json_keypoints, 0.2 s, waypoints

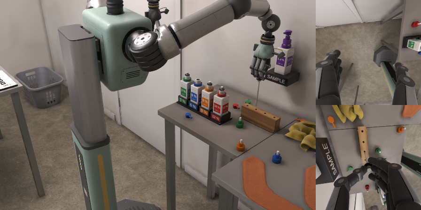R 641 -207 1093, -12 -2 -99, -98 -18 12, 7, tips 0 -11 144, 23 9 145, 0 13 148, -23 6 145. L 442 428 1157, 0 0 -100, 0 -100 0, 126, tips 0 76 145, 23 -74 147, 0 -74 147, -23 -74 147. Base. Camera -411 -1212 1720, 41 78 -48, 88 -48 -3
{"right": {"points": [654.8, -204.5, 1212.3, 654.1, -204.2, 1091.6, 627.6, -209.1, 1094.8], "thumb": [0.0, -11.5, 144.4], "index": [23.0, 8.5, 145.4], "middle": [0.0, 13.3, 147.7], "ring": [-23.0, 5.9, 145.3]}, "left": {"points": [442.5, 428.0, 1277.1, 442.3, 354.7, 1157.2, 442.3, 500.8, 1156.9], "thumb": [0.0, 75.7, 144.9], "index": [23.0, -74.1, 146.5], "middle": [0.0, -74.1, 146.5], "ring": [-23.0, -74.1, 146.5]}, "base": [0.0, 0.0, 0.000]}

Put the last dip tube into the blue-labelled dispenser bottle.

{"right": {"points": [646.3, -189.9, 1224.7, 642.1, -190.2, 1104.3, 622.6, -193.8, 1106.7], "thumb": [0.0, -6.1, 141.9], "middle": [0.0, 3.4, 144.7], "ring": [-23.0, 5.8, 145.4]}, "left": {"points": [442.2, 428.0, 1277.1, 442.1, 354.8, 1157.1, 442.1, 500.9, 1157.0]}}
